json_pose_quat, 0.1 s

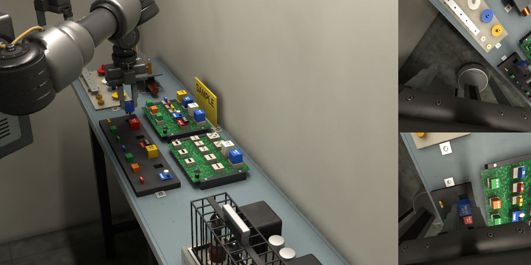R 581 7 921, 0 0 -100, 86 -52 0, 25. L 565 267 1085, 0 0 -100, 0 -100 0, 110. Base. Camera -451 -1056 1619, 69 54 -48, 61 -79 -2
{"right": {"position": [0.581, 0.007, 0.921], "rotation": [0.000, 0.871, 0.492, 0.000], "gripper": 0.025}, "left": {"position": [0.565, 0.267, 1.085], "rotation": [0.000, 1.000, 0.000, -0.001], "gripper": 0.110}, "base": [0.000, 0.000, 0.000]}

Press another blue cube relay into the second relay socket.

{"right": {"position": [0.582, -0.027, 0.952], "rotation": [0.000, 0.871, 0.492, -0.001], "gripper": 0.000}, "left": {"position": [0.565, 0.267, 1.086]}}
